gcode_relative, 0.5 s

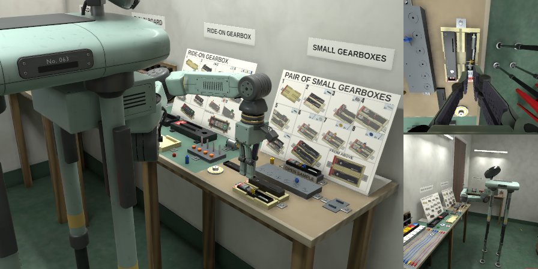R 539 -89 80, -4 0 -100, -100 -3 4, 10. Base. Camera -261 -836 628, 59 71 -37, 77 -64 -1

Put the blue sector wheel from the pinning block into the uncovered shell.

G91 G1 X7.8 Y-0.6 Z1.6 A-1.5 B-0.1 C6.0 S13.0
